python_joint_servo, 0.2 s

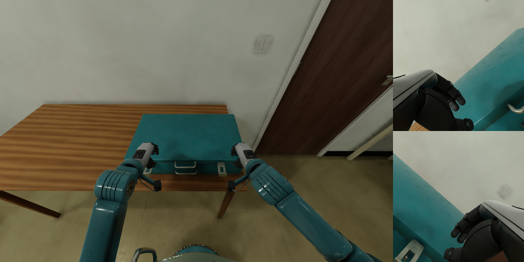R joints 9 30 -35 133 -12 -73 48, 434 -153 207, 37 5 -93, 93 1 37, 21, tips 15 29 125, 21 64 126, 4 64 125. L joints -6 1 -12 134 -10 -65 11, 434 167 208, 38 -5 -92, -93 -1 -38, 26, tips 15 -26 124, 21 -67 125, 4 -67 125. Torso joints 379. Base. Head 0 46. Camera 125 1 677, 70 0 -71, 0 -100 0
right.servo_j([0.150, 0.518, -0.616, 2.323, -0.214, -1.270, 0.839])
right.gripper.move(0.021)
right.move_thumb(0.015, 0.029, 0.125)
right.move_index(0.021, 0.064, 0.126)
right.move_middle(0.004, 0.064, 0.125)
left.servo_j([-0.098, 0.013, -0.208, 2.336, -0.169, -1.139, 0.194])
left.gripper.move(0.026)
left.move_thumb(0.015, -0.026, 0.124)
left.move_index(0.021, -0.067, 0.125)
left.move_middle(0.004, -0.067, 0.125)
torso.move(0.379)
base.move(0.000, 0.000, 0.000)
head.move(0.000, 0.797)

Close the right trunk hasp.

right.servo_j([0.148, 0.524, -0.610, 2.320, -0.206, -1.264, 0.841])
right.move_thumb(0.015, 0.029, 0.124)
right.move_index(0.021, 0.065, 0.126)
left.servo_j([-0.094, 0.008, -0.214, 2.332, -0.178, -1.141, 0.194])
left.move_thumb(0.015, -0.027, 0.124)
base.move(-0.021, 0.031, 0.001)
head.move(0.000, 0.796)
